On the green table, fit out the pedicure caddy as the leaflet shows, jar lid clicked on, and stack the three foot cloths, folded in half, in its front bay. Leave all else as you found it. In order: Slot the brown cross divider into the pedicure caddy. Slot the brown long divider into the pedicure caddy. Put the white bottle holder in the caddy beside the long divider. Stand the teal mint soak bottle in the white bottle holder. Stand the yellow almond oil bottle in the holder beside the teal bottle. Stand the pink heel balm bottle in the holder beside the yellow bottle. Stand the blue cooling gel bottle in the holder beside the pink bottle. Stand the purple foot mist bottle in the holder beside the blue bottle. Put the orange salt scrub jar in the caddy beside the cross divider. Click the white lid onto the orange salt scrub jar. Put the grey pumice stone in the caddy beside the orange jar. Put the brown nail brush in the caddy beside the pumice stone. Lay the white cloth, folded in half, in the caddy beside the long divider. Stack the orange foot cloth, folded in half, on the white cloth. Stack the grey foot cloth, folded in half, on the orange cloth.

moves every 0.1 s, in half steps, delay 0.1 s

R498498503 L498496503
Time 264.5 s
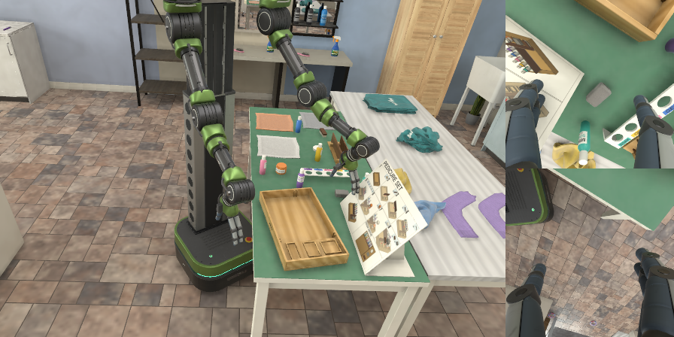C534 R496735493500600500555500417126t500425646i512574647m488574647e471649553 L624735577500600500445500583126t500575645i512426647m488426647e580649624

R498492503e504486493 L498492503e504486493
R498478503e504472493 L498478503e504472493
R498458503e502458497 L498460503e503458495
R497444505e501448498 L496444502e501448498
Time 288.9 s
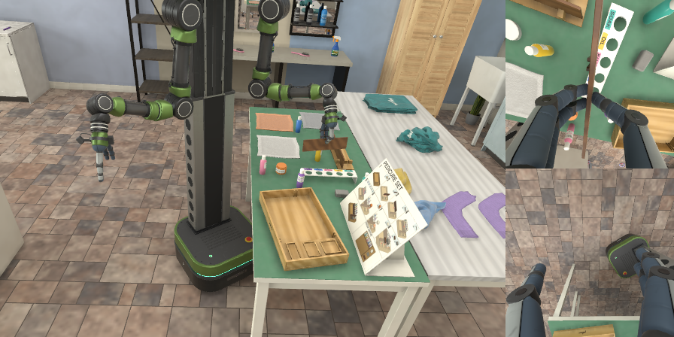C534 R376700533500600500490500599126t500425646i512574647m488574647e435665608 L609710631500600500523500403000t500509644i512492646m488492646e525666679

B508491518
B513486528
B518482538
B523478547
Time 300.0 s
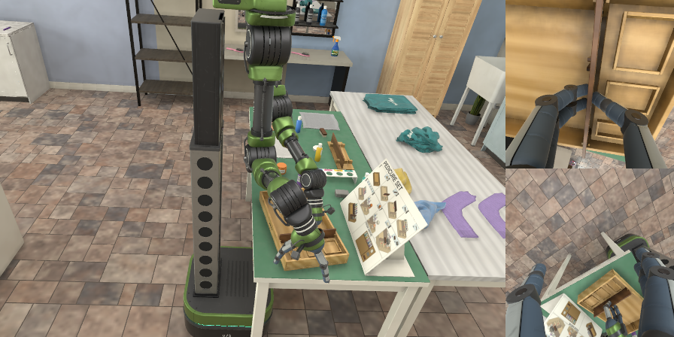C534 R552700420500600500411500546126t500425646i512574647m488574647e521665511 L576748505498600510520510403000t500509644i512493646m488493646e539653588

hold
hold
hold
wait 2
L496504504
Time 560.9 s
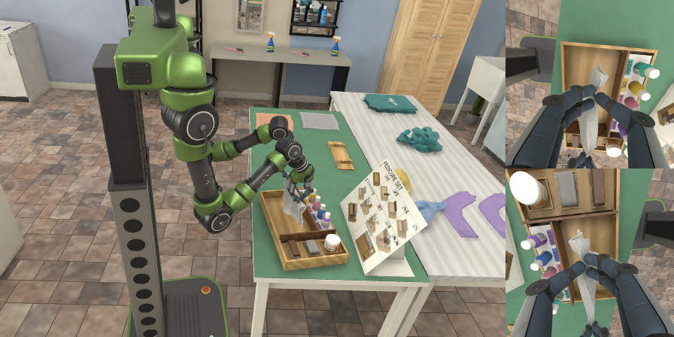C534 R562716521498600499402498481000t500486643i512500645m488501644e484699473 L555716559495600499598505520000t500516644i512500645m488500645e464699568

hold
hold
hold
hold
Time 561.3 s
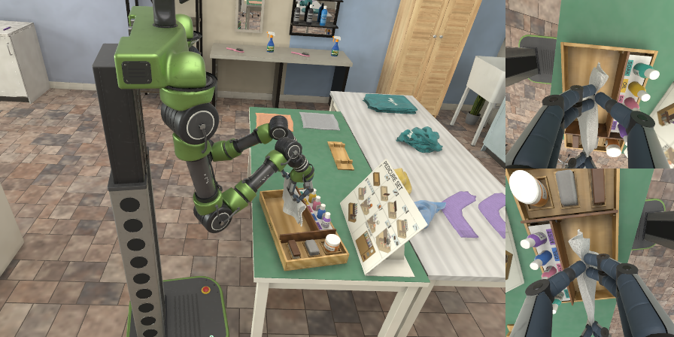C534 R562716521498600499402498481000t500486643i512500645m488501644e484699473 L555716560495600499598505520000t500516644i512500645m488500645e464699568

hold
hold
hold
hold
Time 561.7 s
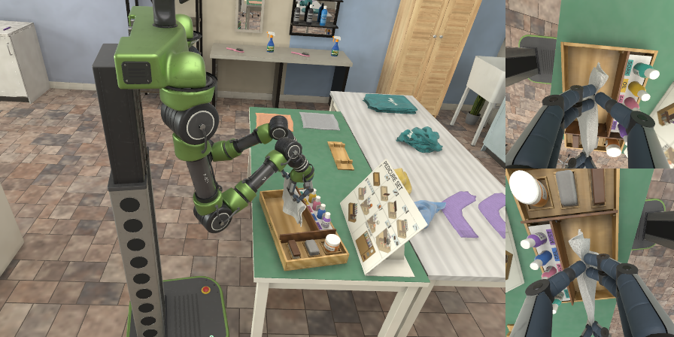C534 R562716521498600499402498481000t500486643i512500645m488501644e484699473 L555716560495600499598505520000t500516644i512500645m488500645e464699568

R506500501 L506500501
R514502502 L514502502
R524504504 L521506506500500498500
R530506505500500498500 L527508507
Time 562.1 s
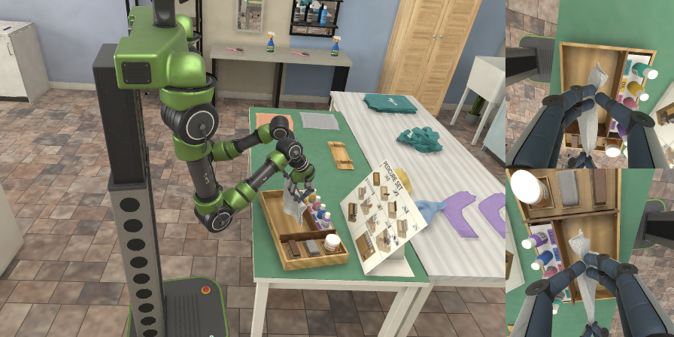C534 R564716521498600499402498481000t500486643i512500645m488501644e484699473 L556716560495600499598505520000t500516644i512500645m488500645e465699568

R534508506 L531510507501500496500
R534512506 L533512507
R534514506500498498500 L533514507501500496500
R533516507 L531518507501500496500
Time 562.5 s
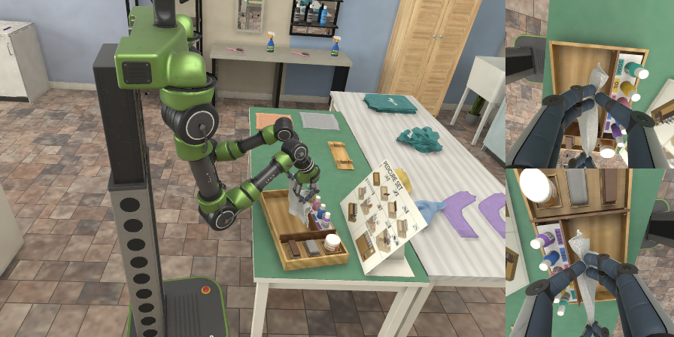C534 R569718522498600499402498481000t500486643i512500645m488501644e487698475 L562718561497600499598503520000t500516644i512500645m488500645e468698568

R533518507 L531518507
R532520505 L529520507501498496500
R530522505502500498500 L528524505
R526526504 L522528504501498496500
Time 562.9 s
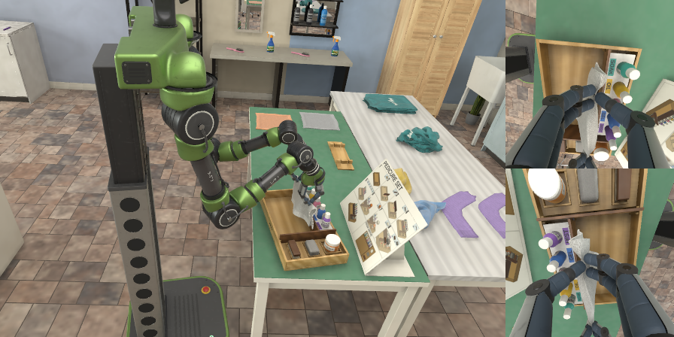C534 R575721523499600499402499480000t500486643i512500645m488501644e490697476 L567721562498600500598502520000t500516644i512500645m488500645e471698568

R518530503501500496500 L514532502501500496500
R508534501 L506534501
R498536500 L496534499
R490534498 L486532498
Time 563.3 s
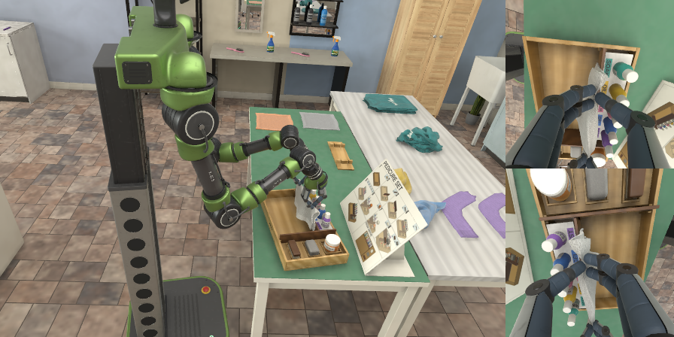C534 R578726524500600500402500480000t500486643i512500645m488501644e491697476 L570727563500600500598500520000t500516644i512500645m488501645e471698568

R481530495 L476528496
R473524493 L470522495
R465520492 L464520494
R463518492 L463518492
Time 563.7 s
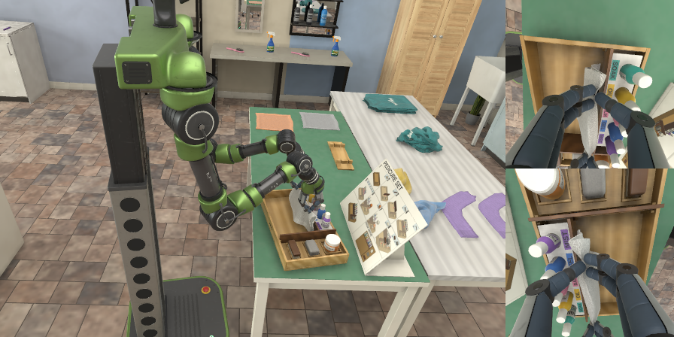C534 R575731523500600500402500480000t500486643i512500645m488501644e488698475 L566731562500600500598500520000t500516644i512500645m488501645e467699568

R463518492 L465518492
R465520492 L465518492
R465520492 L464520494
R465522492 L464522494
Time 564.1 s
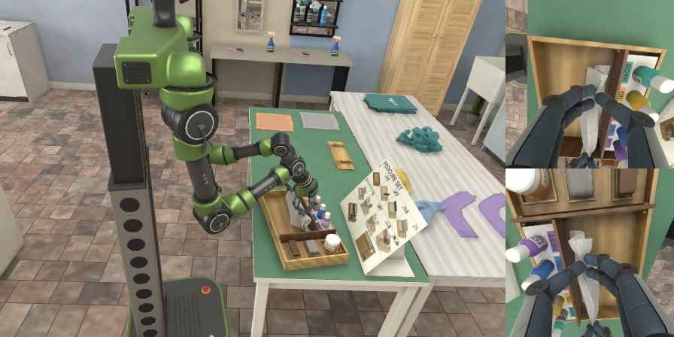C534 R569734522501600500402500480000t500486643i512500645m488501644e483699472 L561735561500600500598500520000t500516644i512500645m488501645e461700568

R467522493 L467522493
R467524493 L467524493
R467524493 L467524493
R467526493 L466526494
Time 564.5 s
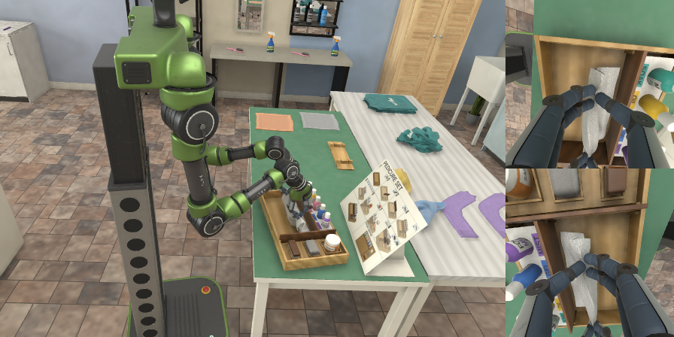C534 R564738521501600500402501480000t500486643i512500645m488501644e478700469 L556738560500600500598500520000t500516644i512500645m488501645e456701569

R469526493 L468526495
R471526493 L470526495
R479518494
L488510498
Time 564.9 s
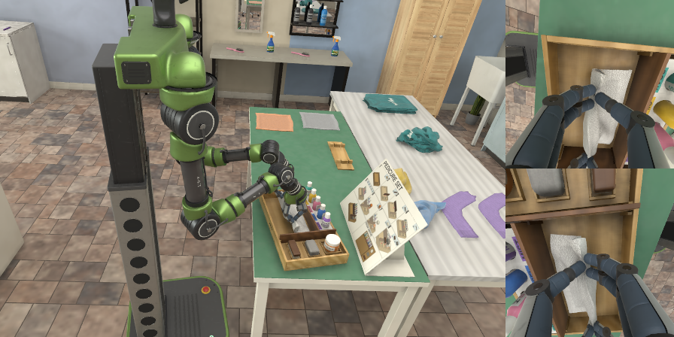C534 R560742520500600500402500480000t500486643i512500645m488501644e474701466 L551743559500600500598500520000t500516644i512500645m488500645e450701570

hold
hold
hold
L498498500
hold
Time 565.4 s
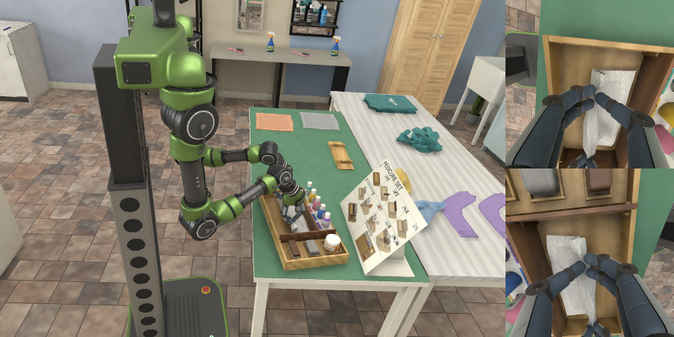C534 R559743520500600500402500480000t500486643i512500645m488501644e473701465 L550743559500600500598500520000t500516644i512500645m488500645e449701570

hold
L498496500
R500498498
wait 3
R490502496 L492500499
R485504495 L484504497
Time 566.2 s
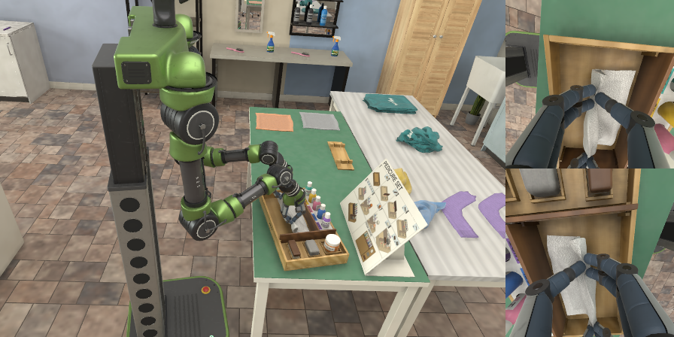C534 R559743520500600500402500480000t500486643i512500645m488501644e473701465 L550743559500600500598500520000t500516644i512500645m488500645e449701570

R477506494 L476506496
R473508493 L472510495502500498500
R471510493 L470510495
R471512493 L470512495
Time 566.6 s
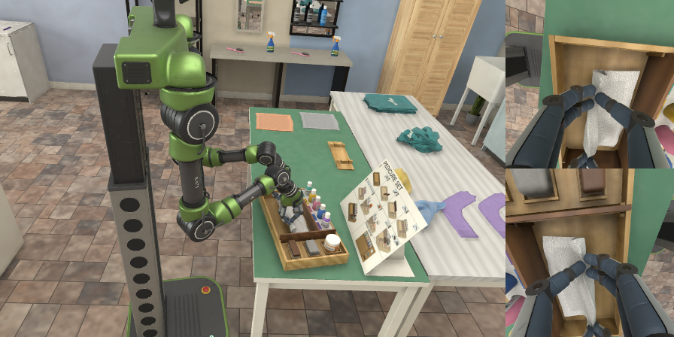C534 R556744519501600500402500480000t500486643i512500645m488501644e471701464 L548744558500600500598500520000t500516644i512500645m488500645e446701570

R471514493 L472514495
R473518493 L476518496
R481520495 L482520497
R487524496 L486524498
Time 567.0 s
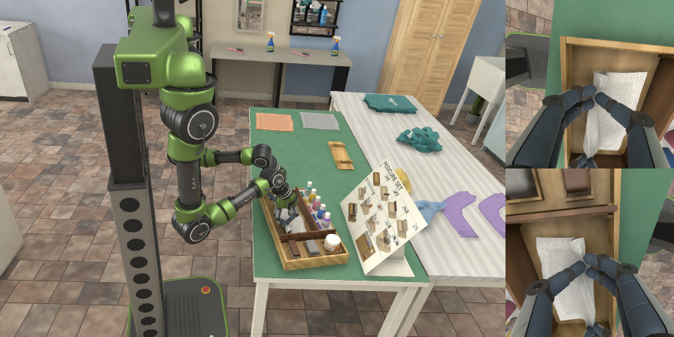C534 R552747518500600500402500480000t500486643i512500645m488501644e467701461 L544746557501600501598499520000t500516644i512500645m488500645e442701571

R492524499 L492524499
R498522500 L498522500
R502518500 L502518500
R504514501502500500500 L504514501
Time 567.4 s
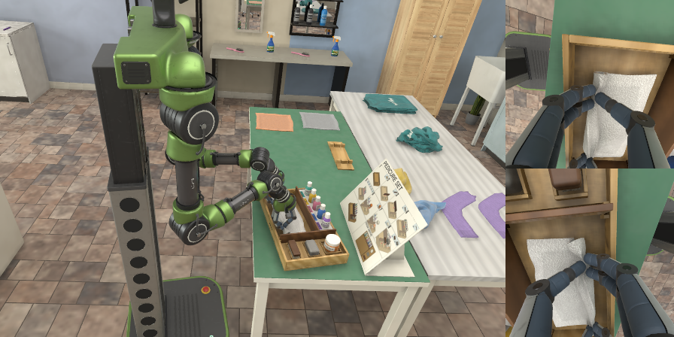C534 R550750518500600500402500480000t500486643i512500645m488501644e466701460 L542750557501600501598499520000t500516644i512500645m488500645e440701572

R502510500
L500504500
hold
hold
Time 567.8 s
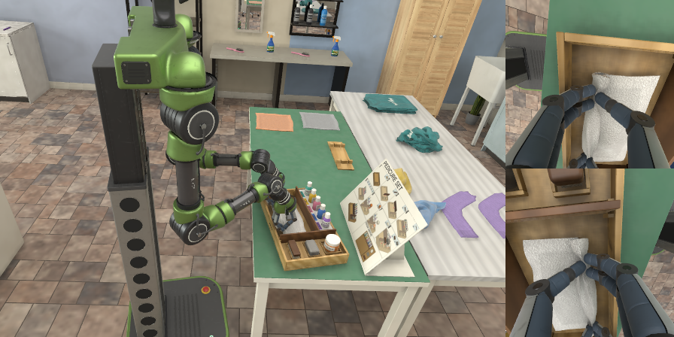C534 R551752518500600500402500480000t500486643i512500645m488501644e466701460 L543752557500600501598499520000t500516644i512500645m488500645e441701572

hold
hold
R498490498 L498492502
R498482498 L498484502
R499474496 L497474504
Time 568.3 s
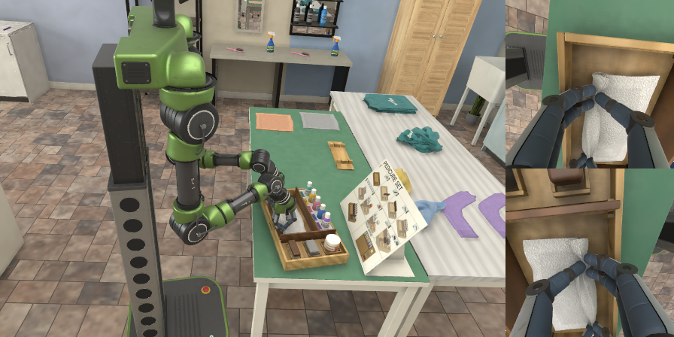C534 R551752518500600501402500480000t500486643i512500645m488501644e466701460 L543752557501600501598499520000t500516644i512500645m488500645e441701572

R499468496 L497468504
R499462496 L497462504
R498458498498500500500 L497458504
R498456498 L498458502
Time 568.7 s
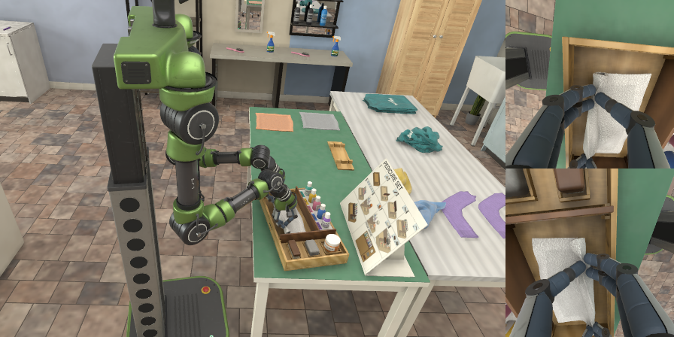C534 R551747518500600501402500480000t500486643i512500645m488501644e466701460 L543747558501600500598499520000t500516644i512500645m488501645e441701572

R498456498 L496456501500498502500
R496456497 L496456501
R496456497 L496456501
R496456499 L496456501500500500500
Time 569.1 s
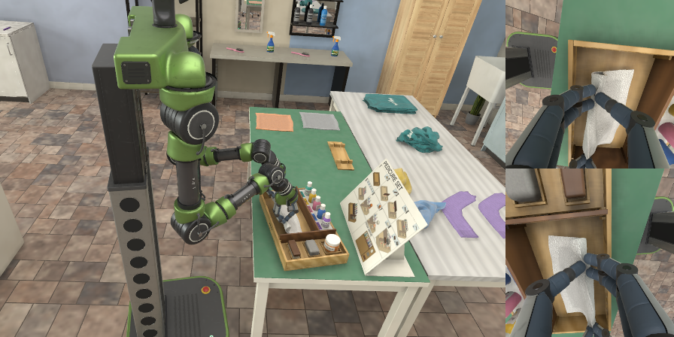C534 R551740518500600500402500480000t500486643i512500645m488501644e467701461 L542740558500600500598500521000t500516644i512500645m488501645e442701571

R496456497 L496456499
R496456497 L496456499
R496456497 L496456499
R494456497 L494456501
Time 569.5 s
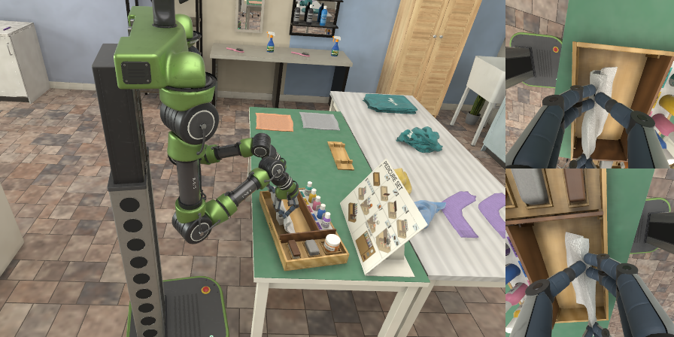C534 R550733518500600500402500480000t500486643i512500645m488501644e468701462 L542733558500600500598500520000t500516644i512500645m488501645e443701571

R492456499 L492456501
R488458496 L488458500
R483462495 L482464497
R473474493 L472474495
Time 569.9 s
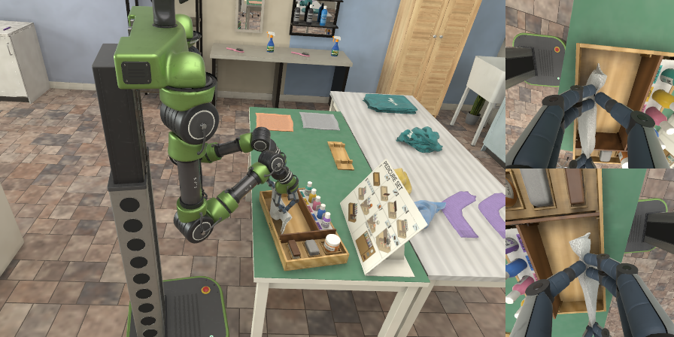C534 R549727517500600500402500480000t500486643i512500645m488501644e469701462 L541727558500600500598500520000t500516644i512500645m488501645e444701571

R467488493 L466488494
R469508493 L468508495
R479522494 L478522496
R492532497 L492532499
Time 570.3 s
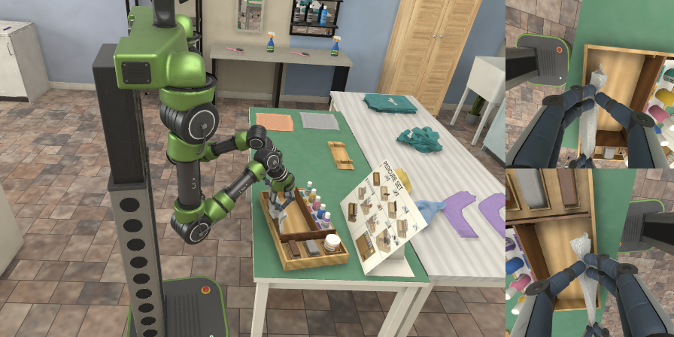C534 R545725517500600500402500480000t500486643i512500645m488501644e467701461 L537725557500600500598500520000t500516644i512500645m488501645e442701571

R506534499 L508534503
R520530501 L521530506
R530524505 L529526507
R536522506 L533520507
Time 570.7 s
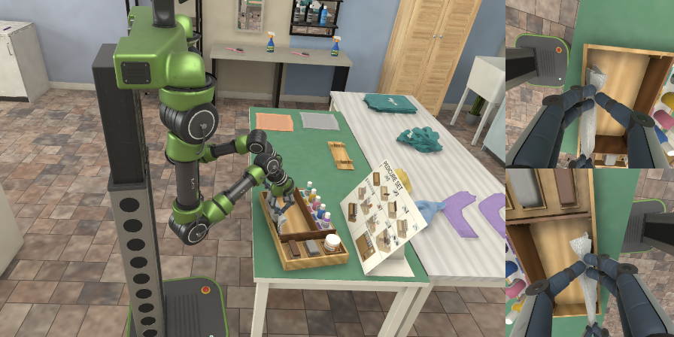C534 R546730517500600500402500480000t500486643i512500645m488501644e466701460 L538730557500600500598500520000t500516644i512500645m488500645e440701572

R536520506 L533520507
R536520506 L533520509
R534520506 L535522510
R534522506 L533522509
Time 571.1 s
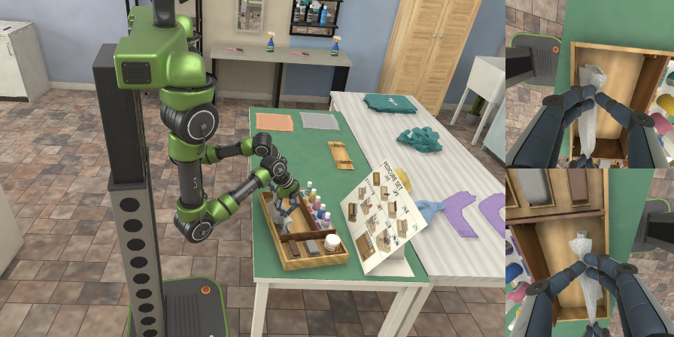C534 R552734518500600500402500480000t500486643i512500645m488501644e469701462 L544734558500600500598500520000t500516644i512500645m488500645e444701571

R534524506 L533524507
R534524504 L533524507
R534526504 L531526507
R532526505 L531526507
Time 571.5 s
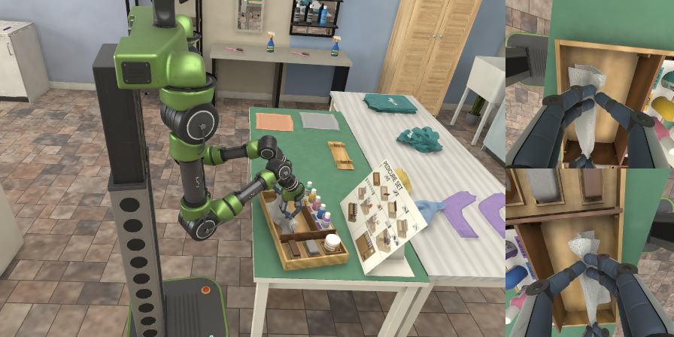C534 R558737519500600500402500480000t500486643i512500645m488501644e472701465 L549738559500600500598500520000t500516644i512500645m488500645e449701570

R532526505 L531528507
R530528505 L529528509
R530530505 L529528509
R530528505 L527528508
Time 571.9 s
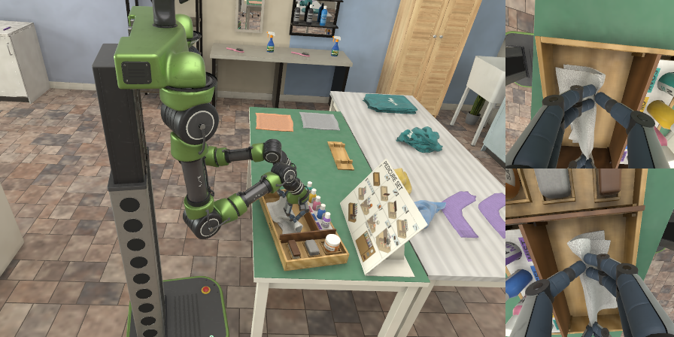C534 R563742520500600500402500480000t500486643i512500645m488501644e476701467 L554742560500600500598500520000t500516644i512500645m488500645e453701569

R526528502 L525528506
R524524502 L523526506
R522522504 L521522506
hold
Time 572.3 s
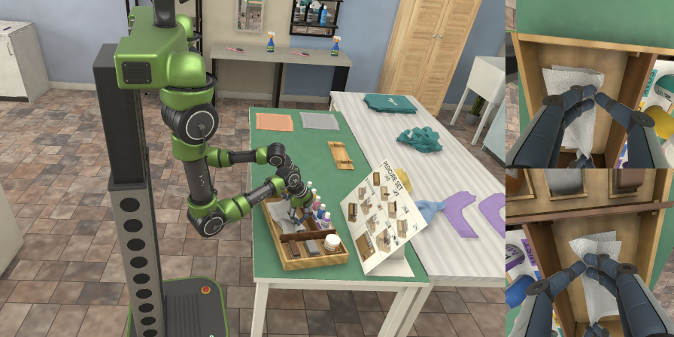C534 R567746521500600500402500480000t500486643i512500645m488501644e479700469 L559746561500600500598500520000t500516644i512500645m488500645e456700569

R508508499
hold
R500500498
hold
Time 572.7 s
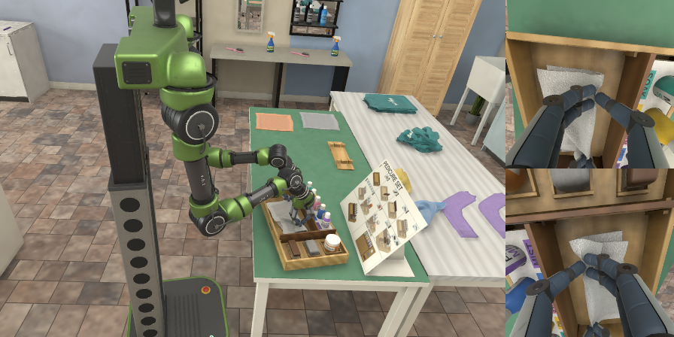C534 R569748521500600500402500480000t500486643i512500645m488501644e480700470 L560748561500600500598500520000t500516644i512500645m488500645e457700569

hold
R500504498 L500504502
R500508498 L502508502
R500512498 L504512503
R500514498 L504514503
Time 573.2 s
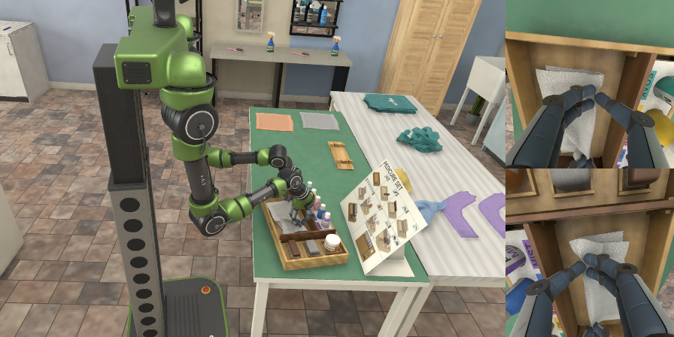C534 R569748521500600500402500480000t500486643i512500645m488501644e480700470 L561749562500600500598500520000t500516644i512500645m488500645e458700569

R498514498 L504514503
R498514498 L504512503
L502508502
hold
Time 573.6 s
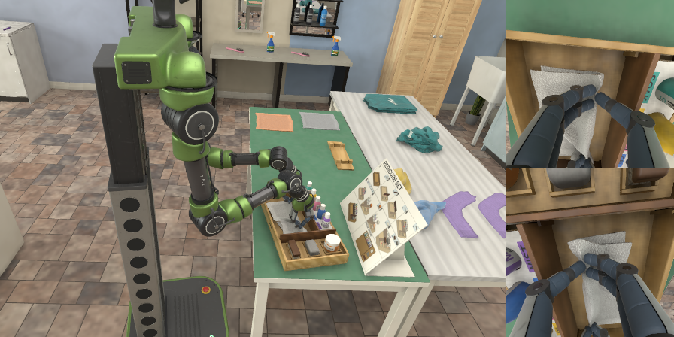C534 R569751521500600500402500480000t500486643i512500645m488501644e480700470 L561751562500600500598500520000t500516644i512500645m488500645e458700569

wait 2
Ri500488494 Li500513493m500511494
Rt500510496i500496497m500496497 Lt500488495i500505496m500503497
Rt500499500i500511501m500511501 Lt500499499i500489500m500488500
Rt500491502i500521502m500521502 Lt500507501i500479501m500478501
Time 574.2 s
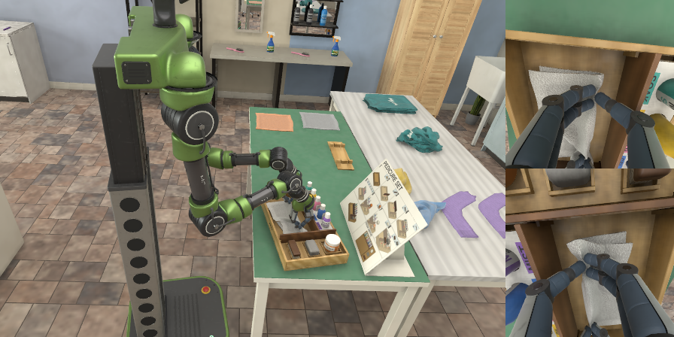C534 R569751521500600500402500480000t500486643i512501645m488501644e480700470 L562751562500600500598500520000t500516644i512499645m488499645e458700569

Rt500489502i500522502m500522502 Lt500510502i500478502m500478502
Lm500484502
Rt500496501i500507500m500507501 Lt500504501i500493501m500493501
Li500498500
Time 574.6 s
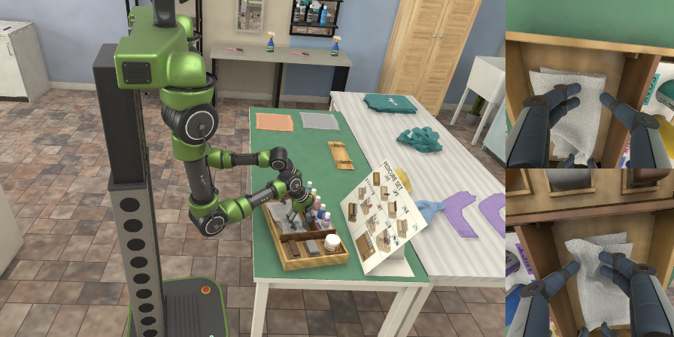C534 R569751521500600500402500480030t500476645i512522647m488523646e480700470 L561751562500600500598500520029t500524645i512478647m488478646e458700569

hold
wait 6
R500490500 L498490498
R498482500 L498482498
R498472500 L498472500
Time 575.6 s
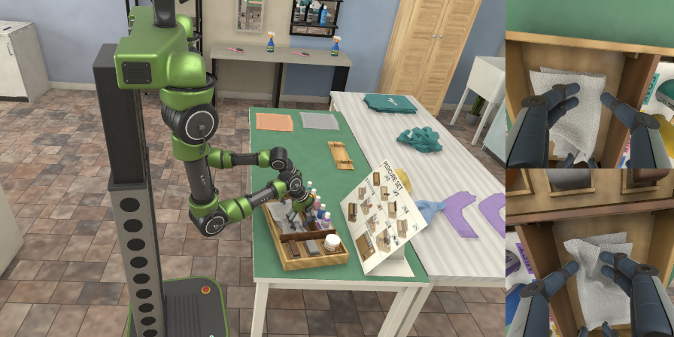C534 R569751521500600500402500480031t500475646i512523646m488524647e480700470 L561751562500600500598500520030t500524645i512477647m488477647e458700569

R498466500 L498466500
R498466500 L498464500
R498468500 L498468500
R498478500 L498478500
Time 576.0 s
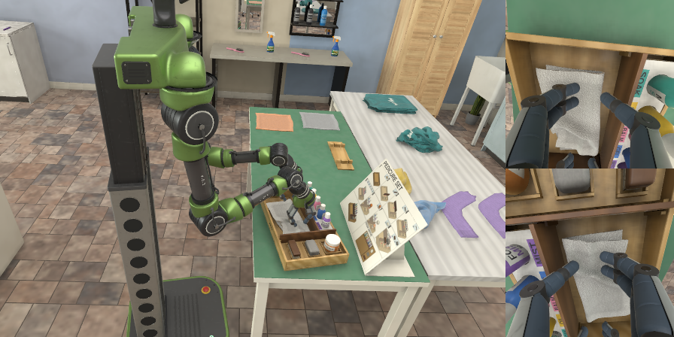C534 R569746521500600500402500480031t500475646i512523646m488524647e480700470 L561746562500600500598500520030t500524645i512477647m488477647e459700569

hold
hold
hold
hold
R495486495 L494486499
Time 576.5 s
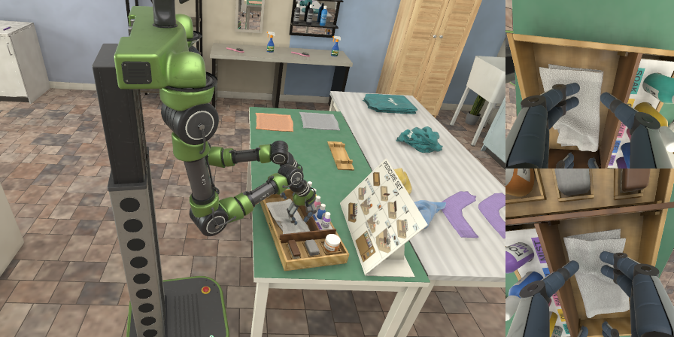C534 R569744521500600500402500480031t500475646i512523646m488524647e480700470 L561744562500600500598500520030t500524645i512477647m488477647e459700569

R492474489500500502500 L488472498500500502500
R489458482 L482458497
R485450479 L478448496
R484444477500500502500 L477442494500500502500
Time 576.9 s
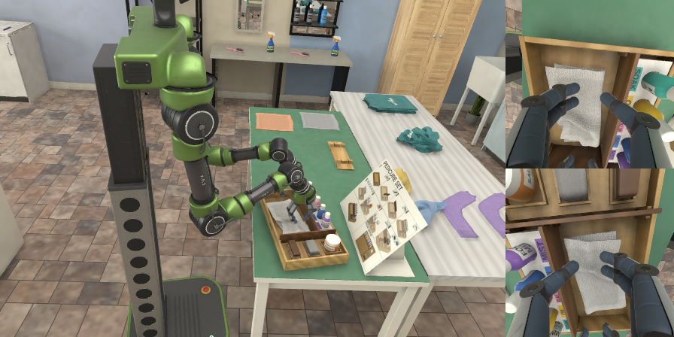C534 R568740519500600500402500480031t500476646i512523646m488524647e480700470 L560740562500600500598500520030t500524645i512477647m488477647e459700569

R482442477 L477442494
R484446477500500502500 L479446494
R485454481 L482454497500502502500
R490470486 L486468498
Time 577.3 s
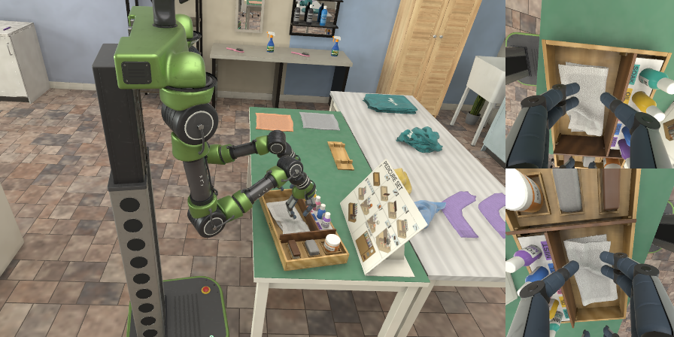C534 R566731516499600500402499480031t500476646i512523646m488524647e479700469 L556731561499600500598501520030t500524645i512477647m488477647e458700569

R493484493500500502500 L492482499
L496492499500500502500
hold
hold
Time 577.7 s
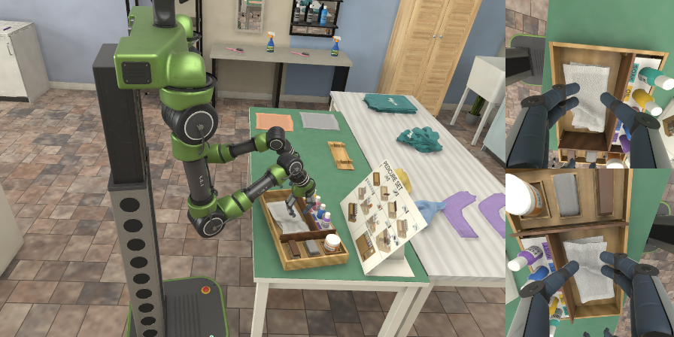C534 R565728515498600500402498480031t500476646i512523646m488523647e479700468 L555728561498600500598502520030t500524645i512477647m488477647e458700569

hold
R498498500 B500501500
B500504500
B501508499
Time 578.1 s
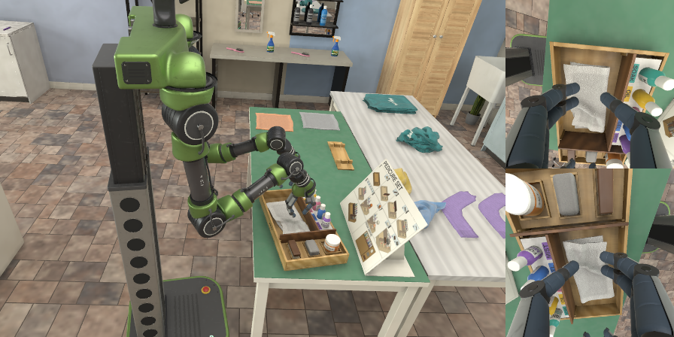C534 R565728515498600500402498480031t500476646i512523646m488523647e479700469 L555728561498600500598502520030t500524645i512477647m488477647e459700569

B501512498
B501517498
B502522498
B502526497
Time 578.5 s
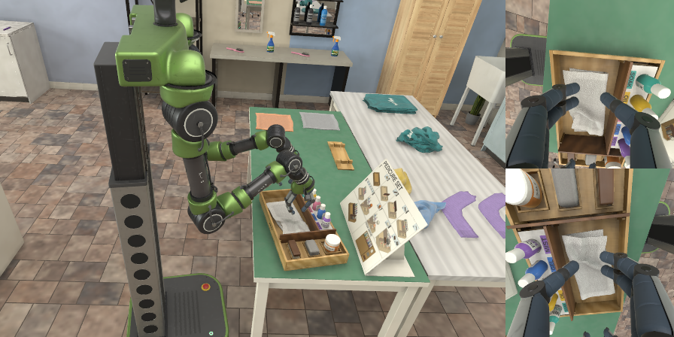C534 R564728520498600500402498480031t500476646i512523646m488523647e478700473 L555728566498600500598502519030t500524645i512477647m488477647e458700573

B502529497
B503533497
B503537496
B503541495
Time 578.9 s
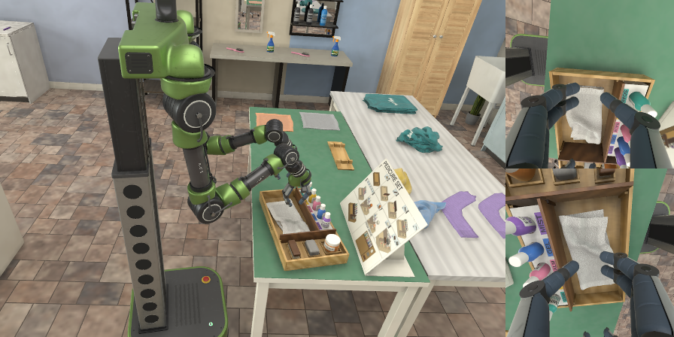C534 R563728532498600500402498481031t500476646i512523646m488523647e477700485 L554728578498600500598502518030t500524645i512477647m488477647e457700586

B504544495
B504548495
B504551495
B505554494
